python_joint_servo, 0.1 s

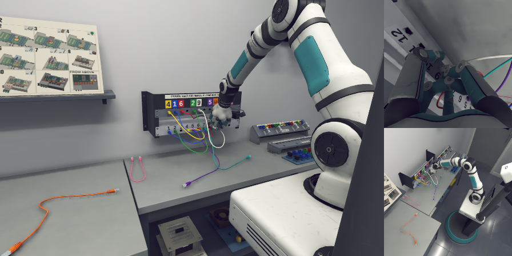R joints 8 30 97 -4 25 -95, 728 -104 1025, 46 -10 -88, 2 99 -10, 26, tips 0 -25 146, -14 5 114, 10 16 143, -10 17 145, 21 7 89. Torso joints 703. Base. Camera -144 447 1308, 87 -40 -27, -41 -91 2
arm.servo_j([0.144, 0.518, 1.692, -0.074, 0.441, -1.656])
arm.gripper.move(0.026)
arm.move_thumb(0.000, -0.025, 0.146)
arm.move_index(-0.014, 0.005, 0.114)
arm.move_middle(0.010, 0.016, 0.143)
arm.move_ring(-0.010, 0.017, 0.145)
arm.move_little(0.021, 0.007, 0.089)
torso.move(0.703)
base.move(0.000, 0.000, 0.000)

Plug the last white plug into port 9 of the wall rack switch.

arm.servo_j([0.149, 0.495, 1.695, -0.063, 0.473, -1.670])
arm.gripper.move(0.022)
arm.move_thumb(0.000, -0.025, 0.147)
arm.move_index(-0.019, 0.006, 0.107)
arm.move_ring(-0.008, 0.010, 0.145)
arm.move_little(0.020, 0.006, 0.093)
